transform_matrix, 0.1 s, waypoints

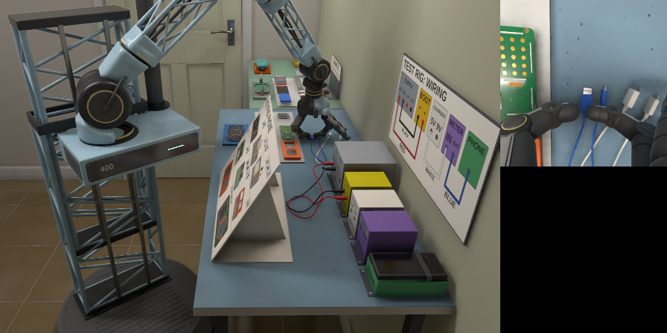R 172 708 10, -6 12 -99, 59 81 7, 9, tips 0 -18 158, 30 123 159, 0 14 158, -30 124 157. Base. Camera 1170 -339 683, -70 53 -49, 60 80 1
matrix: -0.808 0.586 -0.061 0.172 0.576 0.808 0.124 0.708 0.122 0.065 -0.990 0.010; gripper: 0.009; thumb: 0.000 -0.018 0.158; index: 0.030 0.123 0.159; middle: 0.000 0.014 0.158; ring: -0.030 0.124 0.157
base: 0.000 0.000 0.000

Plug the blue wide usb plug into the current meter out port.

matrix: -0.809 0.585 -0.054 0.178 0.574 0.807 0.136 0.716 0.123 0.079 -0.989 0.007; gripper: 0.016; thumb: 0.000 -0.019 0.158; index: 0.030 0.125 0.156; middle: 0.000 0.021 0.163
base: 0.000 0.000 0.001
